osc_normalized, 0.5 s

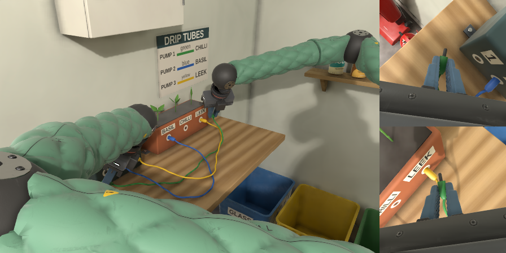R 853 -256 92, 42 -28 -86, -56 -83 1, 13. L 836 256 65, 40 30 -87, 60 -80 0, 12. Base. Camera 236 611 541, 58 -69 -43, -76 -65 0

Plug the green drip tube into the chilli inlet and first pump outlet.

[-0.022, 0.328, -0.020, -0.005, -0.007, 0.557, 1.00, 0.002, -0.133, 0.003, 0.010, 0.006, -0.499, 1.00, 0.000, 0.000, 0.000]
